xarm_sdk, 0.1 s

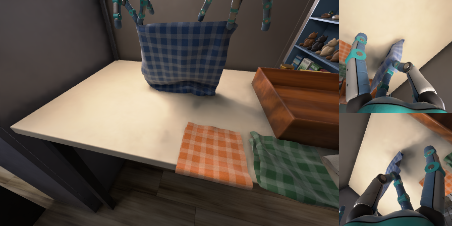R 573 -28 241, 37 0 -93, -91 20 -37, 0, tips 0 -5 124, 76 0 122, 0 3 127, -76 0 122. L 570 218 243, 9 -2 -100, 19 98 0, 0, tips 0 0 122, 75 0 122, 0 -8 126, -83 0 119. Base. Head 14 40. Camera 159 21 281, 74 19 -65, 25 -97 0
right.set_servo_cartesian([573.4, -28.1, 240.9, -158.5, 4.5, -100.9])
right.set_gripper_position(0)
right.move_thumb(0.0, -4.5, 124.4)
right.move_index(75.5, 0.0, 122.1)
right.move_middle(0.0, 3.1, 126.5)
right.move_ring(-75.8, 0.0, 121.8)
left.set_servo_cartesian([570.2, 218.4, 243.3, 179.9, 5.2, 169.1])
left.set_gripper_position(0)
left.move_thumb(0.0, -0.4, 122.2)
left.move_index(75.2, 0.0, 122.1)
left.move_middle(0.0, -7.9, 126.3)
left.move_ring(-83.1, 0.0, 118.8)
base.move(0.0, 0.0, 0.0)
head.move(14.2, 40.2)

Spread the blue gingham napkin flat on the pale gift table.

right.set_servo_cartesian([562.1, -28.1, 230.3, -158.5, 4.5, -100.9])
right.move_thumb(0.0, 12.9, 114.0)
right.move_middle(0.0, -24.8, 109.5)
right.move_ring(-75.8, 0.0, 121.9)
left.set_servo_cartesian([559.1, 217.4, 232.7, 180.0, 5.1, 169.1])
left.move_thumb(0.0, -13.8, 113.5)
left.move_index(75.8, 0.0, 121.8)
left.move_middle(0.0, 18.6, 108.7)
left.move_ring(-84.6, 0.0, 117.4)
base.move(-0.2, 0.0, 0.0)
head.move(14.2, 40.1)
